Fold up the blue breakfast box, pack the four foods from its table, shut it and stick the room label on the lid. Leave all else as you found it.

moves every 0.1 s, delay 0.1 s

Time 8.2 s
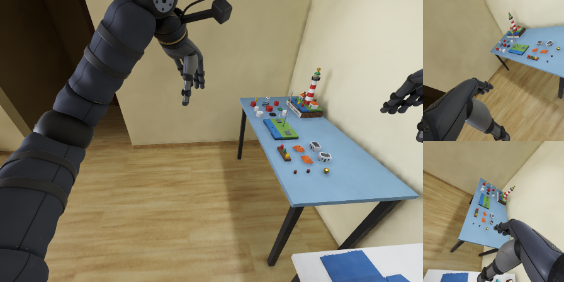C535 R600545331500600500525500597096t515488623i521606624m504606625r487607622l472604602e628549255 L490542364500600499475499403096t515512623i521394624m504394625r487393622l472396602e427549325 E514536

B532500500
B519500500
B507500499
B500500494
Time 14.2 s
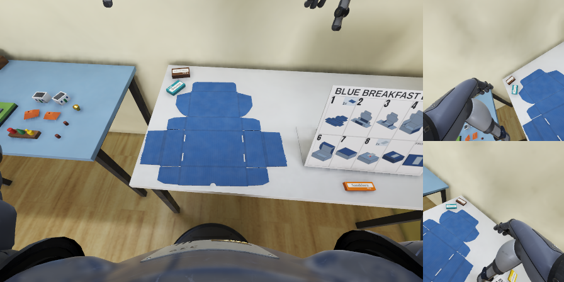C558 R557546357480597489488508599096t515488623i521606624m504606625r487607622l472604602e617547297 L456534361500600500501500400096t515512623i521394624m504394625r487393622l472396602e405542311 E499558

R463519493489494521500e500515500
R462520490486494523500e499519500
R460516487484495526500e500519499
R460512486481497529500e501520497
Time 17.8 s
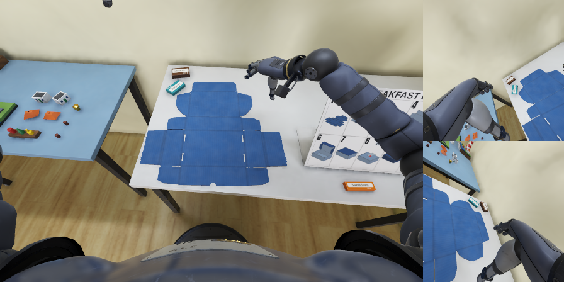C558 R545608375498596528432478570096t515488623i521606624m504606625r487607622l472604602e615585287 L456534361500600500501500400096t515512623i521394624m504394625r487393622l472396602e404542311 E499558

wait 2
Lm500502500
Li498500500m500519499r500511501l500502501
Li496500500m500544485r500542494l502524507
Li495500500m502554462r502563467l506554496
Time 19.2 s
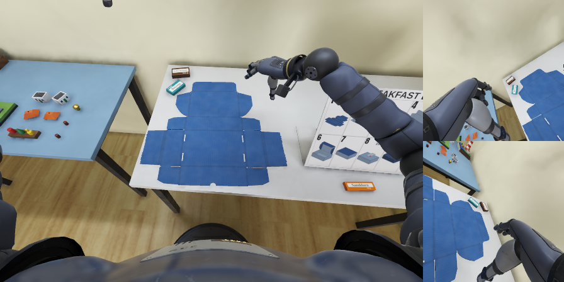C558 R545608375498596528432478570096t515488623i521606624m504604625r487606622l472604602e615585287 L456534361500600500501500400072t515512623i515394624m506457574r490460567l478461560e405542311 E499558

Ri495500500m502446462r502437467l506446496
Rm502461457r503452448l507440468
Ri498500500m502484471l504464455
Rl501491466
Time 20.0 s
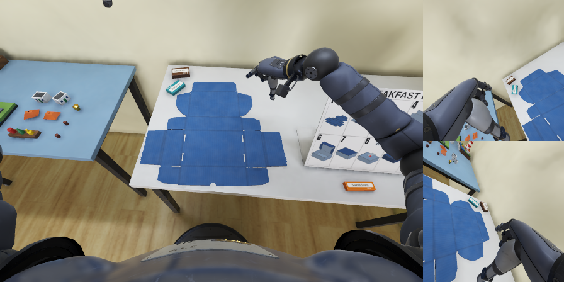C558 R545608375498596529432478570070t515489623i515604624m506543575r490540568l479539561e615585287 L456534361500600500501500400070t515511623i515396624m506457574r490460566l478461560e404542310 E499558

R506521500t500508501i500491501m500501500 L499527504502506501500t500493502i500507502e480507488
R509532500t500504500i500496500m500500501 L499542506503509501500t500498500i500501500m500500501r500500501l500500501e476517485
R511539500t500502498i500496493m500500501e502505493 L499552507504511501500t500498500i500502500r500500501l500500501e477528484
R513542500t500508493i500491489e502510488 L500556507504512501500t500483502i500516503m500500499r500499499l500500499e480534484
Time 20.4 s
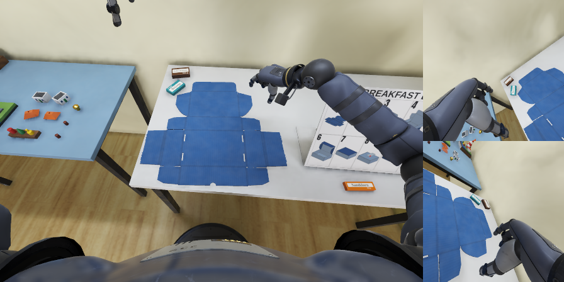C558 R548619375498596528432478570053t515500625i515592626m506544574r490540566l479539559e616587283 L455549363499600504490503401060t515504625i515401626m506457573r490460566l479461559e395549305 E499558

R513542499t500510489i501488483 L500557507504512501500t500497500i500504500m500500501r500499500l501500500e481535482
R512540499t501511484i501490488 L500557507505512501500t500501499i500500499m500500501r500500501l500500501
R509532500t501512488i501491494 L499556507505512501500t500505498i500499497
R506522500t500506493i500497498 L499556508504512501500t500499499
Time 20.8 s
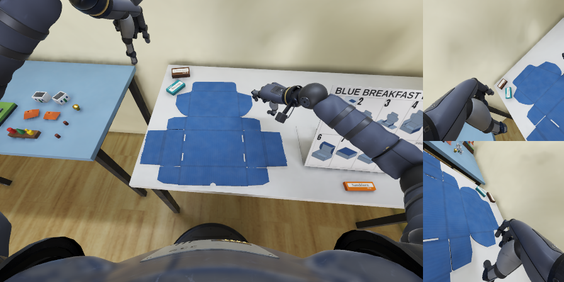C558 R554637374498596528432478570031t516514611i516576609m506543574r490540566l479539559e616592279 L455574367498599511472510405051t515499625i515410628m506457574r490460566l479461559e388564297 E499558

R503512500i500497499 L499557508504512501500t500494497i500501497
Rt500501499i500498499 L499557507505512501500t500496497i500502495
R500500499t500505499i501494499m500500498r500501498l500500499 L500557507505512501500t500495493i500504493
Rt500503499i500500501m501500500r500501500l500500501 L499556508504512501500t500496493i500504491e497519486
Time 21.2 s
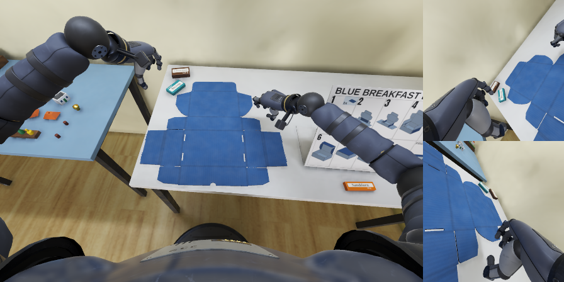C558 R555642374498596528432478570024t516519607i517572607m506543574r490540566l479539559e616593278 L455599371498598517454515412044t516494622i515413623m506457575r490460566l478461560e385575290 E499558

Rt500504499i500497499m500500499r500500499l500500499 L499557508504512501500t500493490i500507488e499516489
Rt501500500i500503500m500500501r500500501l500500501 L499557508505512501500t500494490i500505491
Ri500502500 L500556507505512501500t500495492i500504494
Rt500498501 L500553507505512500500t500496495i500504497
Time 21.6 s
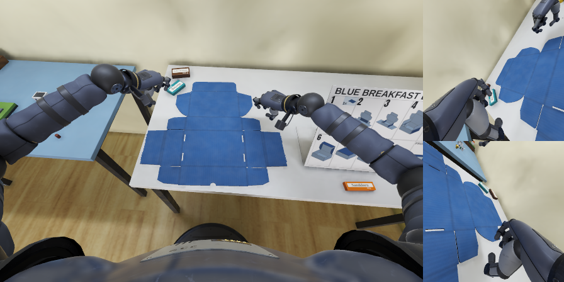C558 R555642374498596528432478570020t517523606i517571607m506543574r490540566l479539559e616593278 L455625374500597524438519424032t516486610i516421609m506457575r490460566l478461560e386583286 E499558

L499543506504509500500t501495498i501504499
L499528504502506501500t501495499i501504499
L500515502501503500500i500503499m500500499r500500499
L500505501501501500500t500491498i501510497m500500497r500500497l500500498
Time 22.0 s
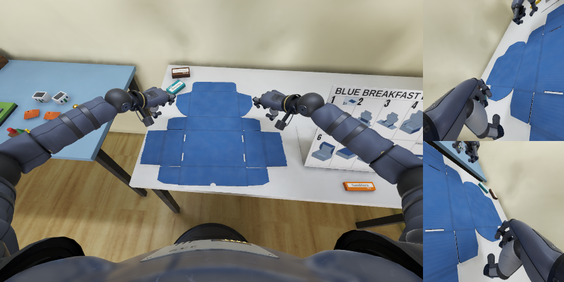C558 R555642374498596528432478570022t517521607i517572607m506543574r490540566l479539560e616593278 L455641377503596528429521433024t517480606i517426607m506457574r490460566l478461560e388587286 E499558

R500500500 Lt499499500i500502500m500500499r499500500l501500500
Lt500493498i501507498m500500498r500500499l501500498
Lt500503501i499496502m500500502r500500501l500500501
R500511500 L500510500r500500501
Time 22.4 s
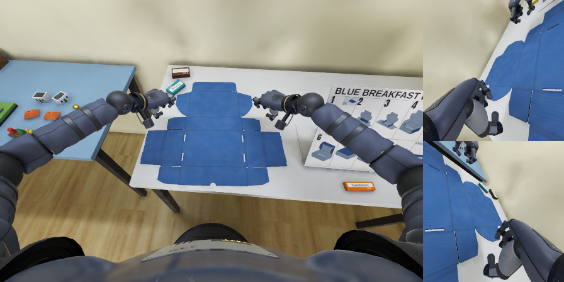C558 R555642374498596528432478570022t517521607i517572607m506543574r490540566l479539560e615593278 L455642377503596528429522433014t516474605i518433606m506457572r490460565l479461558e388587286 E499558

R499527500 L499527500
R499533500 L499534499
R499528500 L500528500
R499522500 L500521500
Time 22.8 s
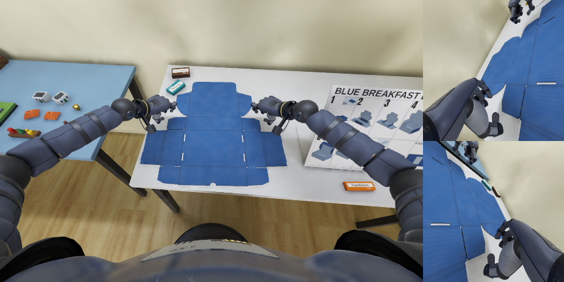C558 R555653374498596528432478570022t517521607i517572607m506543574r490540566l479539560e612597278 L455653377503596528429522433021t516478606i517428608m506457574r490460566l478461560e391592285 E499558

R499517499 L501517499
R498511499 L502511499
R497504500 L504504500
R495503500 L506502500
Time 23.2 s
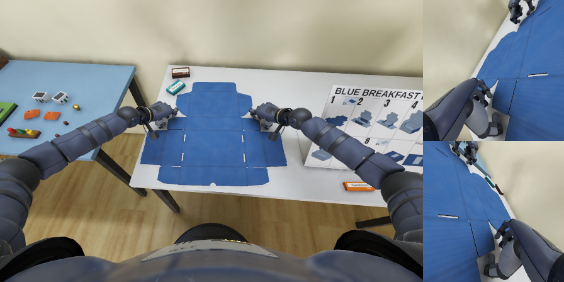C558 R554658375498596529432478570021t516521606i517572607m506543574r490540566l479539560e610599278 L455659377503596528429522433021t516478606i517428608m506457574r490460566l478461560e393594286 E499558

R493503500 L506502501
R494501500t502500500 L505500500t502500501
R495498500t503500500 L504497500
R495490501t504501500 L505490500
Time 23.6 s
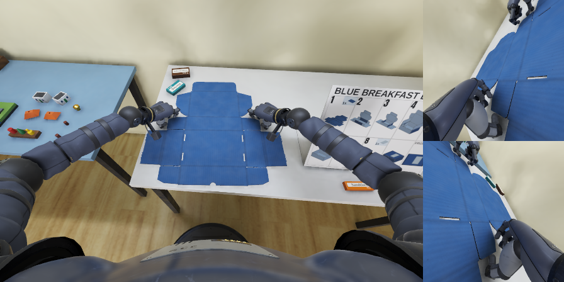C558 R553658375499596528432479570022t514521606i517572607m506543574r490540566l479539560e610600279 L456658377502596528429522433022t514480607i517428608m506457574r490460566l478461560e393594286 E499558

R493480500t505501500 L506480500t504499499
R485470500 L515470500t505498498
R473464500t506502499 L526464499
R461468500500500502500t507503498 L539468499500500497500t506497498e511499512
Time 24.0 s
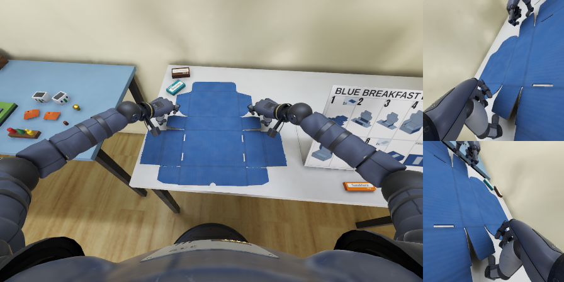C558 R550649375499596529432479570024t513519607i517572607m506543574r490540566l479539560e610598280 L459649377502596529429521433023t513481607i517428608m506457574r490460566l478461560e393592287 E499558

R452480500499499504500t508504498 L548479500499501496500t507497499
R453494500499498511500t508502500 L547494499499503490500t507498500
R459504500499495519500 L540503499499505481500t506500501
R469508499500494522500t503498502 L530508498499505478500t503502502
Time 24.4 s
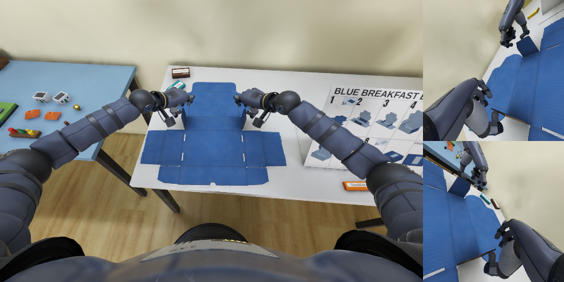C558 R531641375487595528433471568019t520524605i517572607m506543574r490540566l479539560e603602284 L479640376515595527429529436019t519476605i517428608m506457574r490460566l478461560e399594291 E499558

R477507499501495521500t501499501 L523507499500505479500t501502502e509512498
R482511499501496518500t499499501e488514495 L518511499500504482500t499502501e515522493
R484516500500496517500t498499501e476525489 L516517500500504483500e526535485
R485522500500496518500t497499501e462534485 L515522500500505483500t498501500
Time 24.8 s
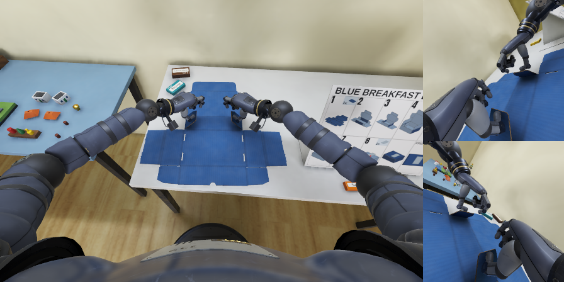C558 R519644375457586526439451563021t521522606i517572607m506543574r490540566l479539560e597608282 L490644376544587524436549440021t520479607i517428608m506457574r490460566l478461560e406603288 E499558

R487524500501496517500 L513524499500504483500t498500500
R492515499501497511500t498499500 L508515499501502489500t497500500
Rt498499500
R498505500t498499500
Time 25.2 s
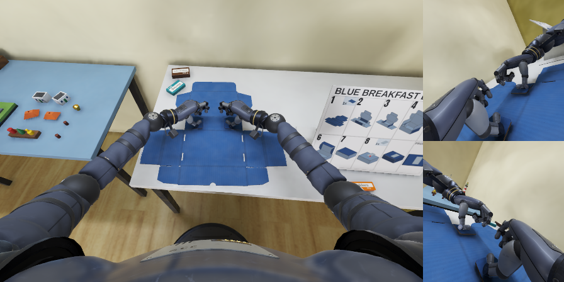C558 R515651375439576524448439560021t517522607i517572607m506543574r490540566l479539560e586616279 L495651376561576521445561443021t518479606i517428608m506457574r490460566l478461560e418613284 E499558

Lt499501500
R499503500501498499500 L500502500501502500500
R503494496503489498500t499498500 L496493497503512501500
R508483492505479497500 L491482493505521503500t499501501
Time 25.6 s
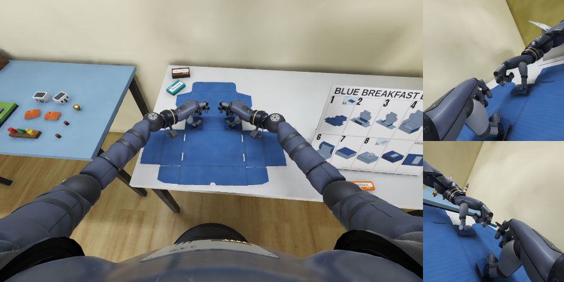C558 R514650374440577522445440558021t517522607i517572607m506543574r490540566l479539560e586615280 L495651375561576520442560445021t517478606i517428608m506457574r490460566l478461560e418612285 E499558

R512473488505475494500 L487474488505525506500
R514471481504476491500 L484472481504524509500
R518475470502483486500t500501500 L481475471503517514500e464475503
R521482460501492482500 L479481461501508518500
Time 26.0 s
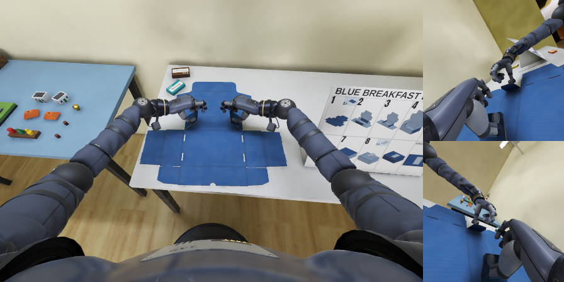C558 R520640366443582507423444532023t516520607i517572607m506543574r490540566l479539560e596607284 L488640367557582505422556472022t516479607i517428608m506457574r490460566l478461560e408603289 E499558

R523492455500497483500e547479478 L475492455500503517500
R525501455499499486500 L473501455500501515500t500500499
R527509457499499488500 L472509458500501513500
R527512459500499488500 L472512460499501511500
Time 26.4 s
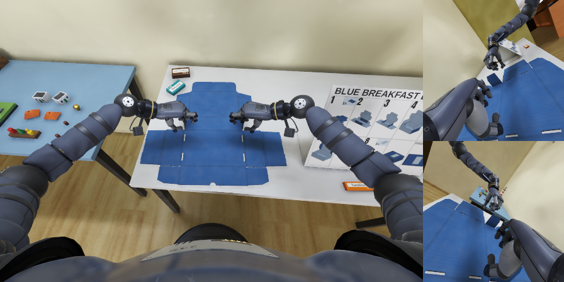C558 R531638348464593505411465528022t516521607i517572607m506543574r490540566l479539560e614599273 L476638349535593504409535476021t516479606i517428608m506457574r490460566l478461560e389595279 E499558

R527513459500500489500 L472513460499500511500
R527513459499500490500 L472514459500500511500
R526515459499500490500 L473515459500500509500
R523519460500499492500 L475518461500500508500
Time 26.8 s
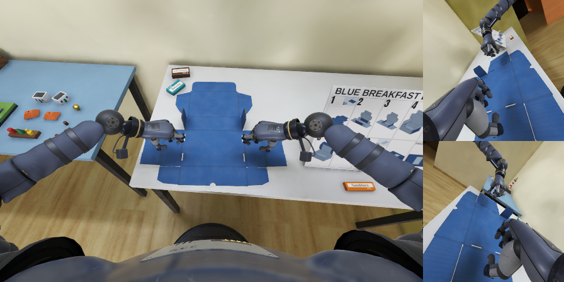C558 R545646327482598504406482528022t516521607i517572607m506543574r490540566l479539560e626590260 L461645329518598504405518476021t516479606i517428608m506457574r490460566l478461560e377588266 E499558

R518525466500499495500 L481525466499501505500
R512529473499500498500 L488529474
R505526485 L494526486
R501520495 L499521495
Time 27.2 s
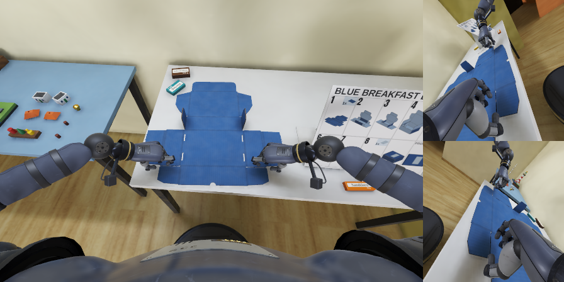C558 R551656315487599504405486528022t516521607i517572607m506543574r490540566l479539560e629587252 L455656317514599503404514477021t516479606i517428608m506457574r490460566l478461560e373587259 E499558

R498512500 L503512499e503504503
R495504501 L505503501
R494502500 L506501501t501500501
R494501500t501500501 L506500500500500500500
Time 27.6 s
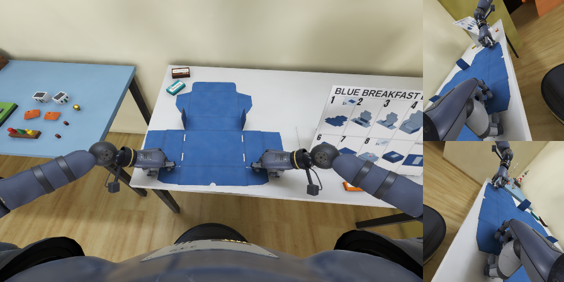C558 R550659315487599504405486528022t516521606i517572607m506543574r490540566l479539560e628589253 L457660317514599503404514477021t516479606i517428608m506457574r490460566l478461560e375588260 E499558

R495498500 L504498500
R496495500 L504494500
R495487500t502502499 L505486500
R492477500 L508477500
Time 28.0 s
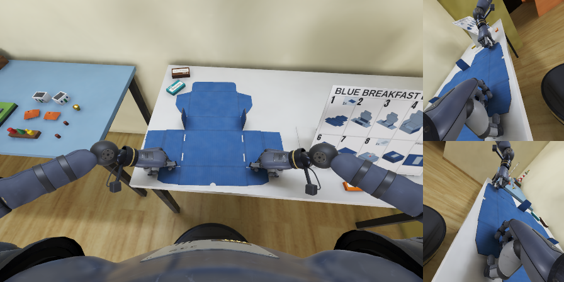C558 R549658314487599504405487528024t516519608i517572607m506543574r490540566l479539560e629588252 L457658317513599503404513477023t516481608i517428608m506457574r490460566l478461560e374587260 E499558

R481468500t503504498 L519468499t501497498
R469464500 L530464499t501496498
R457471500500500503500t503507497 L542471499500500497500t502494497
R451484500500500507500 L548484499499500493500
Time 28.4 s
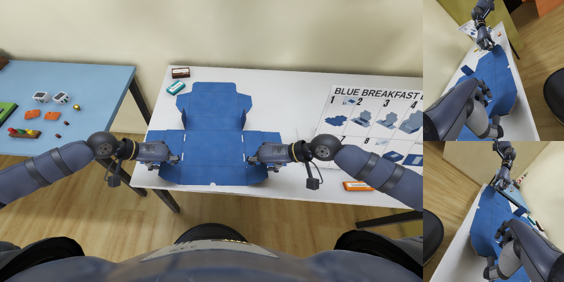C558 R541643316487599505405486528024t516519606i517572607m506543574r490540566l479539560e627589258 L465643317513599504404514477023t515481606i517428608m506457574r490460566l478461560e375587265 E499558

R455497500499500515500t503505499 L545496499499500485500t502496500
R462505501499500523500t503501501 L537504500499500477500t503499501
R470511500500500527500 L530511500499500473500
R474515500501501527500t500498502 L526516500500499473500t501502501
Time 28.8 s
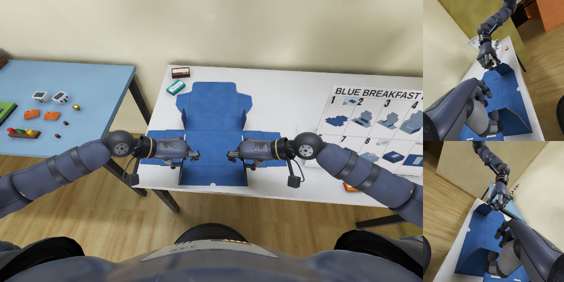C558 R522641315462593504411463527018t519525605i517572607m506543574r490540566l479539560e620600256 L484641316538593502410537477018t518475605i517428608m506457574r490460566l478461560e382597264 E499558

R478524500501501526500t499498501 L522524500500499474500t500502501
R482528501501501523500t499497501 L518528500500499477500t499502501
R490519500501500514500t499497501 L510519500501499486500t499502501
R496506500501500505500t499498501 Lt499502501
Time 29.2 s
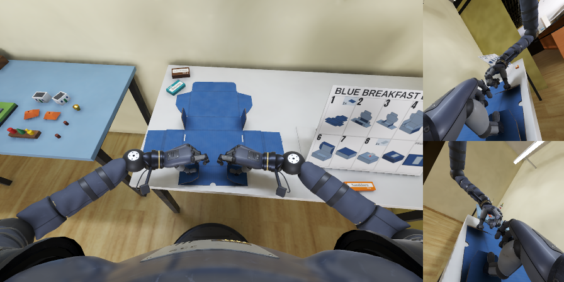C558 R512650316432573505430434528020t518523606i517572607m506543574r490540566l479539560e607615247 L494650316568573501429566476020t518477606i517428608m506457574r490460566l478461560e395613254 E499558

R499505500500500501500t498497501 L501504500500500499500
Lt499503501
Rt498496500
R499502500 L500502501
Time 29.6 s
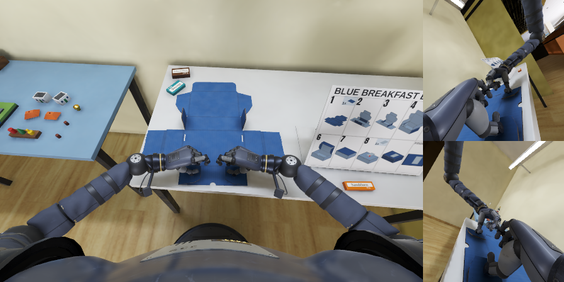C558 R512650316432573505431433528019t518524606i517572607m506543574r490540566l479539560e607615248 L494650316569573502430567476020t518477607i517428608m506457574r490460566l478461560e395613254 E499558

R504490502500500497500t497495501 L496490503501500503500t498504500
R510475506500500493500 L490474507501501507500
R514465512501499490500t499497500e529468525 L486465512500501511500e473466525
R515465518500499487500t501500500 L484466518500500513500t500499500e475461531
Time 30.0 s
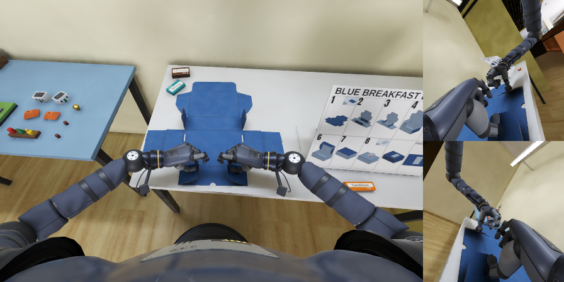C558 R515643317437578505426439528024t515519607i517572607m506543574r490540566l479539560e615606253 L491643318563578502425562476023t516481607i517428608m506457574r490460566l478461560e387605260 E499558

R516468526500500485500t501502499 L484469526500500515500e483463534
R513474531501500484500 L483473529500499516500
R494485532503498486500 L477485521500493511500
R473496532506497489500 L471497511501487505500
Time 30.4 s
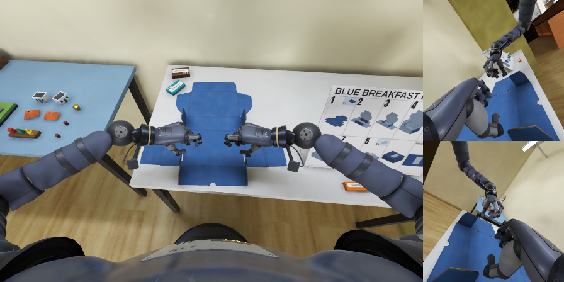C558 R521631329457590506414457527022t516521606i517572607m506543574r490540566l479539560e618596269 L483631329544590503414543475022t516479607i517428608m506457574r490460566l478461560e380591270 E499558

R463500531507496491500 L468502506501485502500
R462501532507496491500 L467503505501485501500
R463502532508496491500 L468504506501485502500
R464502532508496491500 L470504506501484502500
